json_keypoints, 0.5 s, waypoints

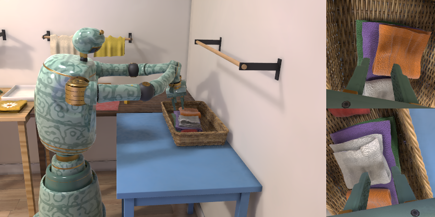R 626 37 139, 20 -3 -98, -96 18 -20, 36. L 662 185 137, 20 -4 -98, 96 -18 20, 36. Base. Camera 246 -1609 715, 16 93 -33, 99 -16 4
{"right": {"points": [601.7, 40.2, 256.6, 652.7, 31.5, 144.8, 599.2, 41.6, 133.5]}, "left": {"points": [638.0, 190.3, 254.0, 688.9, 180.1, 142.3, 635.2, 190.3, 130.9]}, "base": [0.0, 0.0, 0.000]}

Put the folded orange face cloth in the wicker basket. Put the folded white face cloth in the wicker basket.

{"right": {"points": [580.3, 18.0, 258.4, 655.6, 7.5, 156.0, 574.0, 20.7, 131.1]}, "left": {"points": [614.1, 206.6, 255.7, 689.6, 193.9, 153.6, 608.1, 207.5, 128.3]}, "base": [0.0, 0.2, 0.000]}
